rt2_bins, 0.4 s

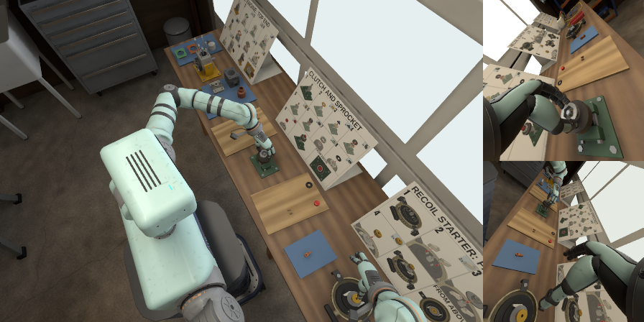R 412 -310 1133, 0 0 -100, 47 88 0, 81, tips 13 -10 103, 18 89 104, 3 90 105. L 419 229 981, 1 -3 -100, -47 88 -3, 29, tips 12 -17 104, 20 -58 105, 6 -58 105. Base. Camera 141 -257 1950, 16 45 -88, 90 -44 -6

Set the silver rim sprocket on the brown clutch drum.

0 128 128 128 128 128 128 0 128 128 128 128 128 128 128 128 128 128 128 122 128 128 128 211 128 128 128 128 128 128 128 128 128 128 128 128
